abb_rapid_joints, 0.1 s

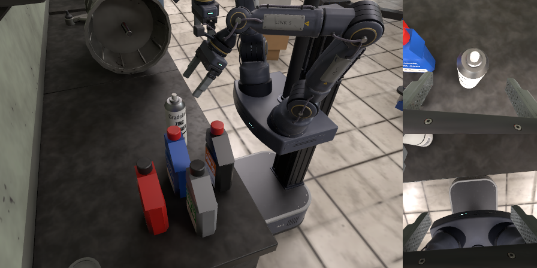R joints -53 27 -10 60 -10 107 42, 377 9 315, 0 0 -100, 0 -100 0, 110. L joints -41 0 -14 101 -37 55 32, 470 161 257, 61 -3 -79, -5 -100 0, 100. Torso joints 473. Camera 695 876 751, -24 -69 -69, -94 34 0
T_ROB_R: MoveAbsJ [-52.9,27.0,-10.2,60.4,-10.2,106.8,41.5], vmax, fine, tool0;
T_ROB_R: g_MoveTo 110.0;
T_ROB_L: MoveAbsJ [-41.0,-0.1,-14.0,100.8,-36.9,55.4,32.4], vmax, fine, tool0;
T_ROB_L: g_MoveTo 99.5;
Set_torso [472.9];

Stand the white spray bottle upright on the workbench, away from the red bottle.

T_ROB_R: MoveAbsJ [-52.9,27.0,-10.2,60.3,-10.2,106.8,41.5], vmax, fine, tool0;
T_ROB_L: MoveAbsJ [-41.9,0.0,-13.2,99.9,-37.2,57.1,33.8], vmax, fine, tool0;
